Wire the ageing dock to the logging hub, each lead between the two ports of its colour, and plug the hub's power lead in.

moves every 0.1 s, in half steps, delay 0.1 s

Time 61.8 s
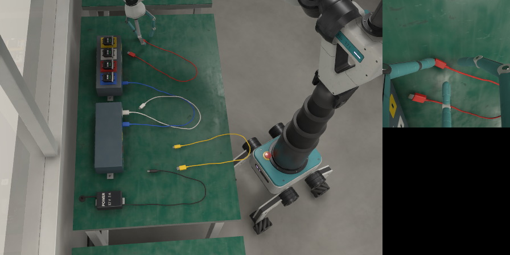C563 R471880547520597488585477453045t500471700i525514700m475515700e544777557

R504506498
hold
hold
R507502498
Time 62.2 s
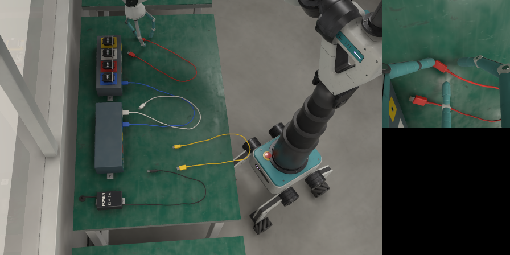C563 R470881547520597489585478453046t500471699i525514700m475515700e544777557

Ri495497500m504497500
hold
Ri495497500m504497500
Ri495497500m504498500
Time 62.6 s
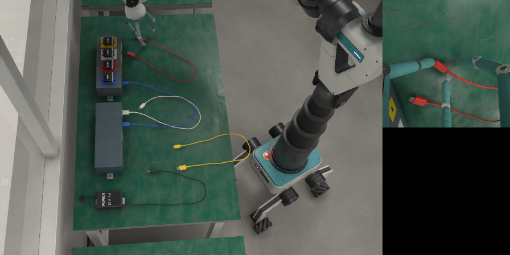C563 R471881547519598489586478453040t500470699i521512700m478512700e544777558

Ri495497500m505498500
Ri495497500m504498500
Ri495497500m504498500
Ri495497500m504497500
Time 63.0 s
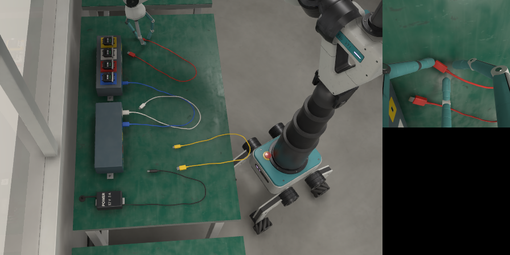C563 R471881547519598489586478453032t500471699i516509700m483510699e544777558

Ri495497500m504497500
Ri495497500m504498500
Ri495497500m504498500
Ri495497500m504498500
